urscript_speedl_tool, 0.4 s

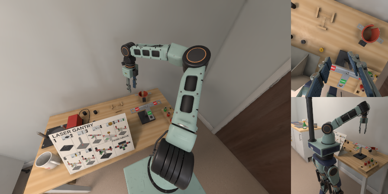R -103 481 572, -4 100 2, 53 0 85, 50. Base. Camera 784, 0 71 70, 100 0 0

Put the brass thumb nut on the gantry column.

speedl(in_tool([-0.002, -0.164, 0.217, 0.03, -0.07, -0.49]), a=5)
rq_move(163)
set_base([0.000, 0.000, 0.000])
